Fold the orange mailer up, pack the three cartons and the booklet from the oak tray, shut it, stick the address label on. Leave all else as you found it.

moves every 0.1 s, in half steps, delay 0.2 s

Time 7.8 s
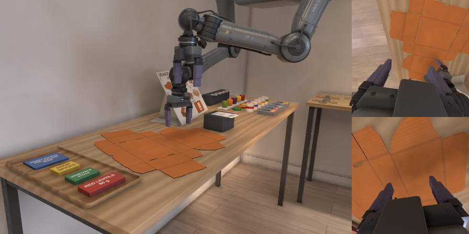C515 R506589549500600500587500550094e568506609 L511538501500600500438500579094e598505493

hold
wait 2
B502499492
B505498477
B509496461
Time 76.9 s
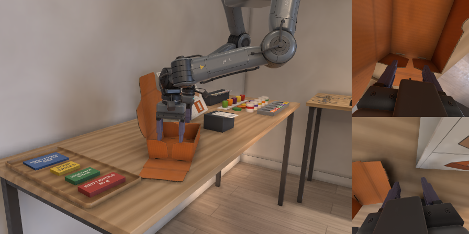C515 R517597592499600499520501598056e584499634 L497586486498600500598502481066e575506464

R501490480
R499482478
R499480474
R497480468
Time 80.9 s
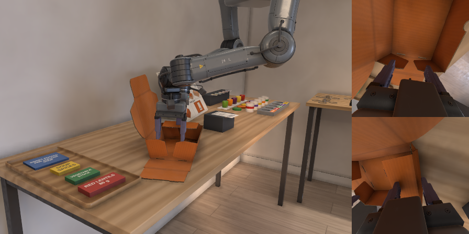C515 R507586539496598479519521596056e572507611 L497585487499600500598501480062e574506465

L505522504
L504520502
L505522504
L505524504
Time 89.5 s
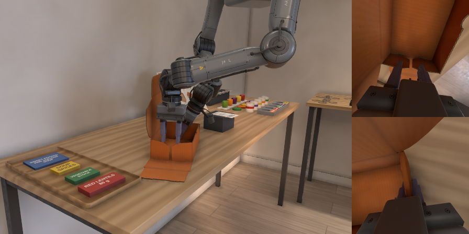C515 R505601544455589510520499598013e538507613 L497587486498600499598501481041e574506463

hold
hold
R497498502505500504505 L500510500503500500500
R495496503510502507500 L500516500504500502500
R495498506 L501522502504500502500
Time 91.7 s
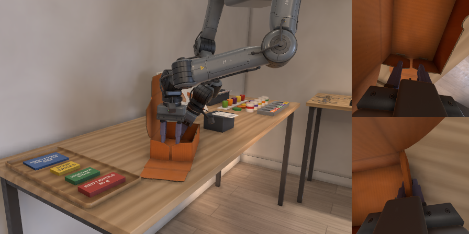C515 R505601544455589510519498598015e538507612 L497587486497600500598503481040e575505462

hold
R495516506509504509504 L501524502
R495504506 L502522503
R494496509513504508500
R497492510515504507500
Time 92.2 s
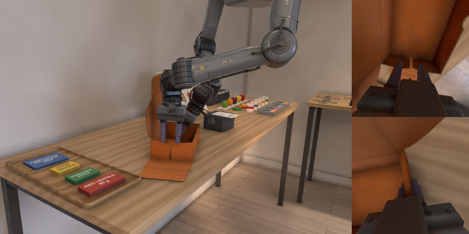C515 R505601544455589511519498598015e538507612 L497587486497600500598503481040e575506462

L502522503
hold
hold
hold
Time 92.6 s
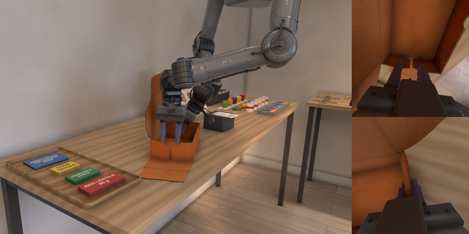C515 R505600544455588513519495598014e537507612 L497587486497600500598503481040e575506462

R497510510
R497514510
R497516510
R497518510
R497520510
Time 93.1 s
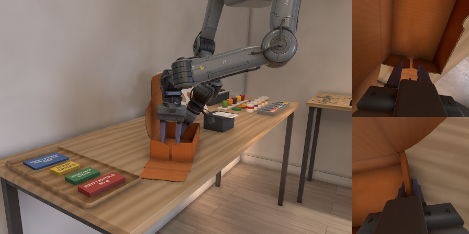C515 R505601545454588513519496598015e537507611 L497587486497600500598503481040e575506462

R497526510
R497528510
R497532510
hold
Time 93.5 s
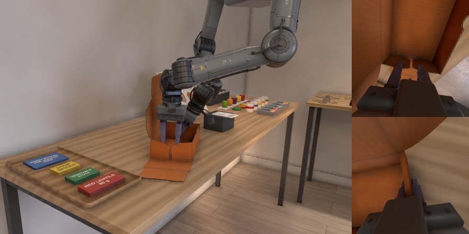C515 R505601544454588512519496598015e538507611 L497587486497600500598503481040e575505462

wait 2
R496520508509504506506
R496510508507504507509
R496500505
R496492505506502505500
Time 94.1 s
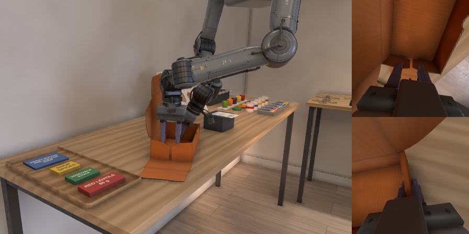C515 R505601544454588512520497598015e538507612 L497587486497600500598503481040e575506462

R498494504
R498498504 L502522503502500499506
hold
L502520503
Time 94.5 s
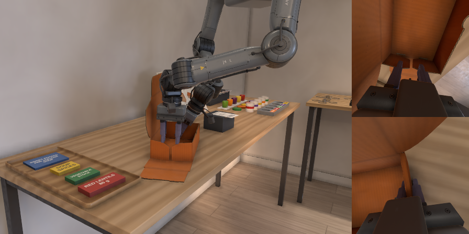C515 R504600545453587514520495598015e536507611 L497587486497600500598503481040e575506462

hold
hold
hold
hold
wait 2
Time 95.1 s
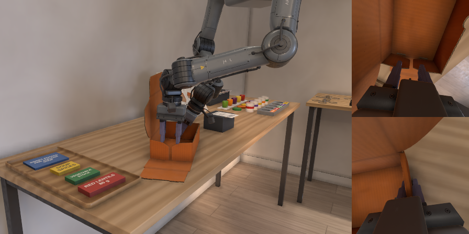C515 R504600545453587514520495598015e536507611 L496587486496600500598503481044e575506462

hold
R497502507
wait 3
R497502507504502502505
R496502508 L506522505
hold
R497504507
R497508507
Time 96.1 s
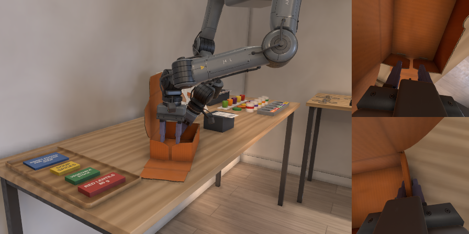C515 R504600545453587514520495598015e536507611 L496587486496600500598504481044e575506462

R497514507
R497520507
R497526507
R497530507
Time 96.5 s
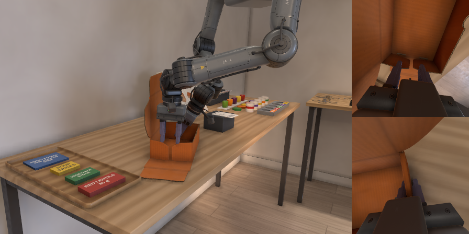C515 R504600545453587514521495598016e537507610 L496587486496600500598504481044e575505462

R497532507
R496530508
R496530508
hold
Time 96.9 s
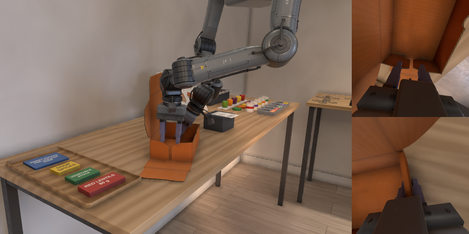C515 R504601545455588513521496598016e539507611 L496587486496600500598504481044e575505462

hold
hold
hold
R494520509e491498477 L507496503
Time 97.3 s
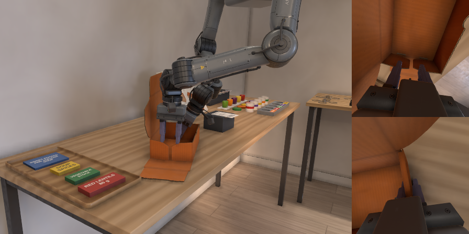C515 R505602545455588513521496598015e539507611 L496587486496600500598504481044e575505462

R496514508 L506472501503498498511
R494512509 L502462489503488498500
L494464477503478498500
L495478472502472496500
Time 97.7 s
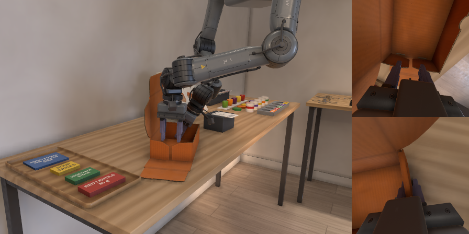C515 R505602545455588513521496598015e537507611 L497582485497600501599503485046e576507466

L496490471500466497500
L495496472500464497500
L493500473500464497500
L493502473500466497500
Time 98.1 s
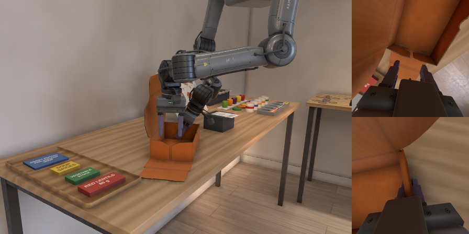C515 R505602545455588513521496598015e538507611 L496579480499600502600501506055e576507471

R496512508 L495504472500466497500
L494508475502466499500
L494512475502466499500
L495514472500464497500
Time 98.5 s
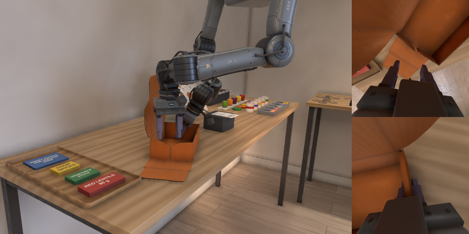C515 R505601545455588513521496598015e538507611 L495580473500600503594499535055e576508473

L493516473500464497500
L495520472502466499500
L495524472502466499500
L495526472500466497500
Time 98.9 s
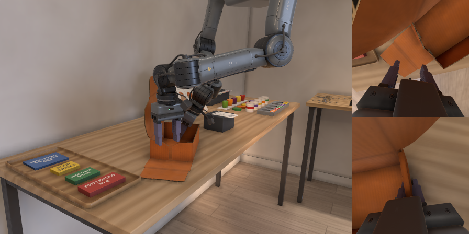C515 R505601545455588513521496598015e537507611 L494582468501600504583496556055e575507472

L494526475500466497500
L494524475502464499500
L495524476502464499500
L494524477500466497500
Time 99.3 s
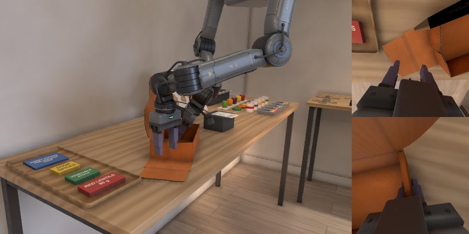C515 R504601545455588513521496598015e537507611 L493588462502600506565494576055e573507470

L494524477500466497500
L495522476502466499500
L497524478502466499500
L497524478502466496500
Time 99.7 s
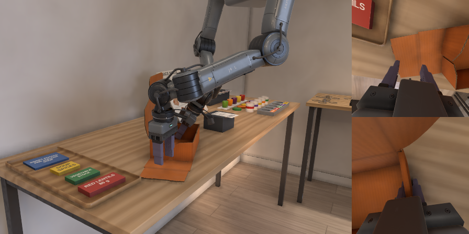C515 R504601545455588513521496598015e537507611 L492593456502600507542492590055e570506470

L495520479500468497500
L496512488500482500500
L500506497500494500500
hold
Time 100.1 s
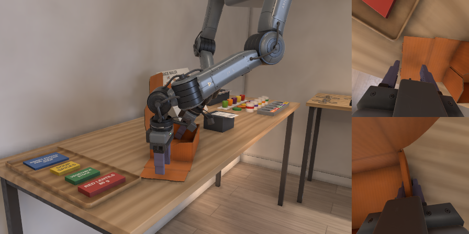C515 R504601545455588513521496598015e537507611 L491598452502600509519491598055e567505469

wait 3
L498500501
hold
L498498501
hold
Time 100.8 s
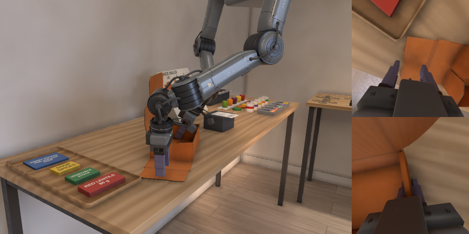C515 R504601545455588513521496598015e537507611 L491598452502600509519491598055e567505469

hold
hold
L501514502
L502524503
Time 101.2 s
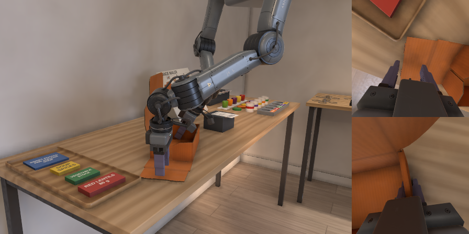C515 R504601545455588513521496598015e537507611 L491598452502600509519491598055e567505469

L502526503
L501522504
L501516504
L499510506
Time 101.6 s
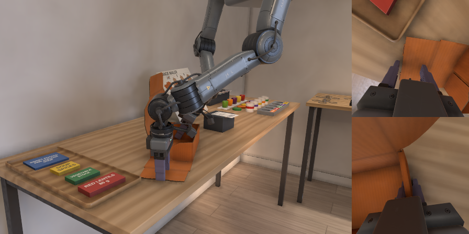C515 R504601545455588513521496598015e537507611 L491603452502600509519491598055e565505468

L500504507
L502504513
L502504516
L503502518
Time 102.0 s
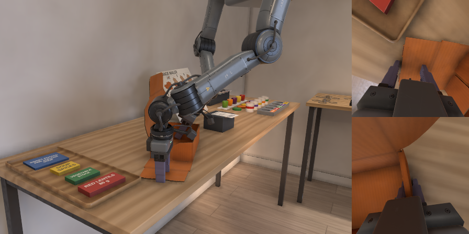C515 R504601545455588513521496598015e537507611 L491604453502600508518492598055e565505468

L502500513
L501496509
L503484510
L503474510
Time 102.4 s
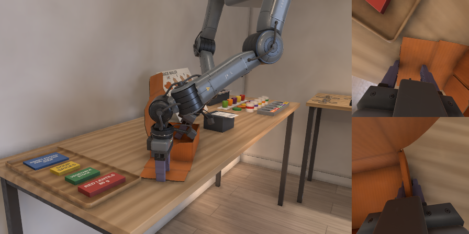C515 R504601545455588513521496598015e537507611 L491603454502600508518492598056e566505469

L504468517
L505464521
L506462530
L508466536
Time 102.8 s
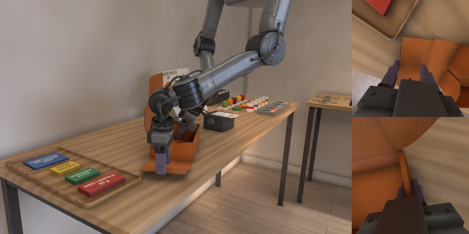C515 R504601545455588513521496598015e537507611 L492596455501600508518492598056e570506472

L509472540
L508476543
L510482545
L508488539
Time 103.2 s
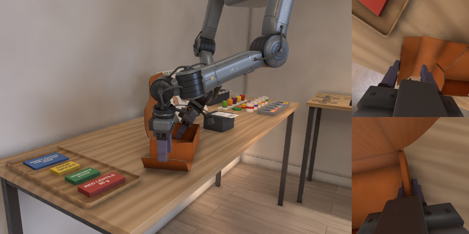C515 R504601545455588513521496598015e537507611 L493588463502600508519492598055e574508477

L505494524
hold
hold
hold
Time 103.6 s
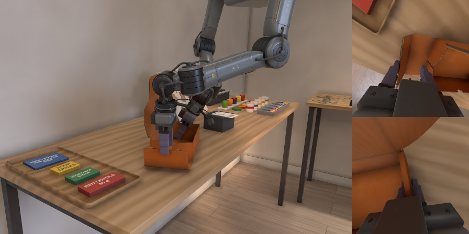C515 R504601545455588513521496598015e537507611 L494587467502600509519491598055e576508480

L495494465500500500500
L487490426497500500500
L483498404494500502500
L481514403492500503500
L482528409491500501500
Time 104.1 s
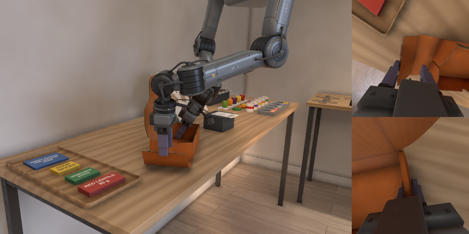C515 R504601545455588513521496598015e537507611 L492586454501600507519493598055e572507475

L483534424491500501500
L492538454494500502500
L498538480
L500532500
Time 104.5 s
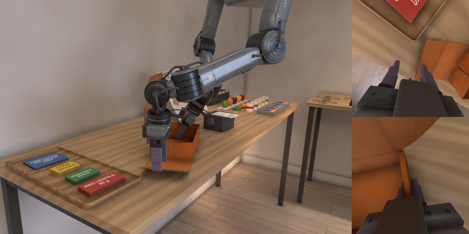C515 R504601545455588513521496598015e537507611 L488593438500600501519499598055e566504463

L500522510
L503510518
L506500523
L505490524
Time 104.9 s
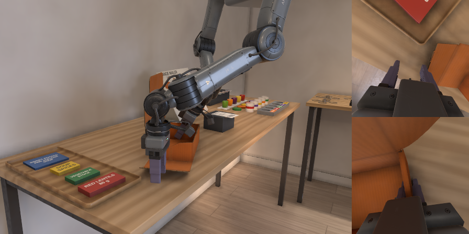C515 R504601545455588514521496598015e537507611 L489598439500600501519499598055e565503463

L507486527
L507484534
L508486539
L510492545504500499500
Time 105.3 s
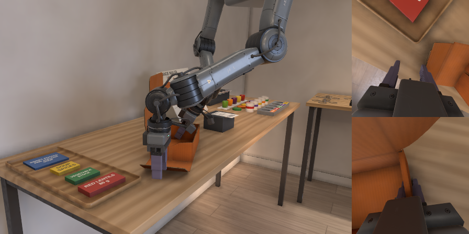C515 R504601545454588513521496598015e537507611 L489594442500600500519500598053e568505465

L511496554506500498500
L514502561508500497500
L511496551509500499500
L510488542510500497500
